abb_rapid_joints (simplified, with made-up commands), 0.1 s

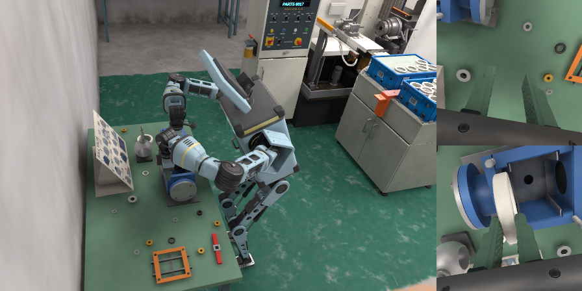R joints 125 19 -89 104 -78 92 -94, 427 -28 231, -1 0 -100, 1 100 0, 16. L joints 134 41 -97 96 105 -94 54, 515 214 273, 1 -1 -100, 1 100 -1, 33. Torso joints 428. Base. Camera 676 1317 1357, -26 -73 -63, -96 27 8
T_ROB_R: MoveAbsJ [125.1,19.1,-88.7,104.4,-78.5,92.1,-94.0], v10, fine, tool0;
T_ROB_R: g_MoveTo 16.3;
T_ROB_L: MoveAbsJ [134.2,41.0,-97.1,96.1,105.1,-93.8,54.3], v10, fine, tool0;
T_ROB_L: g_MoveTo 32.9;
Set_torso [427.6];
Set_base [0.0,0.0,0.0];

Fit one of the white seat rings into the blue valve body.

T_ROB_R: MoveAbsJ [123.7,19.2,-91.2,105.4,-80.7,89.4,-93.5], v150, fine, tool0;
T_ROB_R: g_MoveTo 0.0;
T_ROB_L: MoveAbsJ [134.3,41.0,-97.0,96.1,105.2,-93.9,54.3], v10, fine, tool0;
Set_base [0.0,-0.1,0.0];
